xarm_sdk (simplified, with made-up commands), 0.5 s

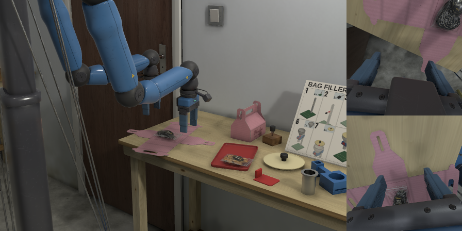R 497 -78 80, 0 1 -100, -87 -50 0, 76. L 482 187 84, -1 0 -100, -84 -54 1, 94. Base. Camera -476 -1520 702, 50 80 -32, 85 -53 -1
right.set_servo_cartesian([497.1, -78.0, 79.9, -179.8, 0.5, -60.1])
right.set_gripper_position(691)
left.set_servo_cartesian([481.5, 187.4, 84.0, 179.7, 0.3, -57.3])
left.set_gripper_position(847)
base.move(0.0, 0.0, 0.0)

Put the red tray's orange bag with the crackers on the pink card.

right.set_servo_cartesian([516.4, -189.8, 84.0, -179.9, 0.1, -62.9])
left.set_servo_cartesian([573.9, 187.7, 85.1, 180.0, 0.2, -57.3])
base.move(-0.1, 0.1, 0.0)
